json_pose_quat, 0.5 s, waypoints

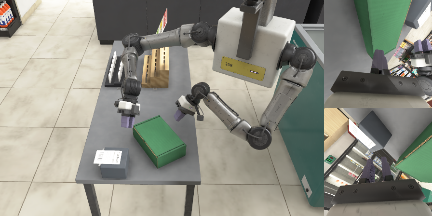R 532 -354 158, 64 25 -72, -77 23 -60, 20. L 350 -192 145, 44 -42 -79, 60 -53 61, 0. Base. Camera 1305 299 1108, -65 -40 -65, -52 85 0
{"right": {"position": [0.532, -0.354, 0.158], "rotation": [0.351, -0.607, 0.702, -0.122], "gripper": 0.020}, "left": {"position": [0.350, -0.192, 0.145], "rotation": [0.298, 0.865, 0.385, 0.120], "gripper": 0.000}, "base": [0.000, 0.000, 0.000]}

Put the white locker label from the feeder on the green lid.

{"right": {"position": [0.568, -0.413, 0.161], "rotation": [0.465, -0.626, 0.587, -0.219], "gripper": 0.030}, "left": {"position": [0.358, -0.199, 0.150], "rotation": [0.259, 0.817, 0.492, 0.153]}}
